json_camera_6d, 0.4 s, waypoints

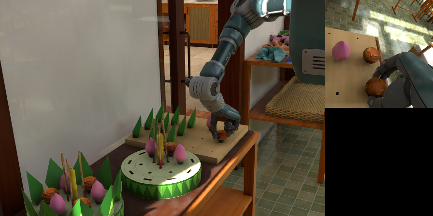R 198 85 1339, -5 88 47, 86 -21 47, 32, tips 15 21 125, 24 68 126, 6 69 126, -10 40 66, -21 39 59. Base. Camera 601, -4 -94 -34
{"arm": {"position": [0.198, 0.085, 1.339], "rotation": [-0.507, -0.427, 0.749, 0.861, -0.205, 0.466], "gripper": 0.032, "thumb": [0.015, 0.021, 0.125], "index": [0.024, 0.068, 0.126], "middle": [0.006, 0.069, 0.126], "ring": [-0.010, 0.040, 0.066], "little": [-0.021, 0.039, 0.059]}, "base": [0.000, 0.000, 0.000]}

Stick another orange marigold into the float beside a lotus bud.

{"arm": {"position": [0.197, 0.062, 1.330], "rotation": [-0.507, -0.427, 0.749, 0.860, -0.205, 0.466], "gripper": 0.016, "thumb": [0.016, 0.027, 0.124], "index": [0.024, 0.065, 0.125], "middle": [0.006, 0.068, 0.125], "ring": [-0.010, 0.040, 0.063], "little": [-0.021, 0.040, 0.056]}, "base": [0.000, 0.000, 0.000]}
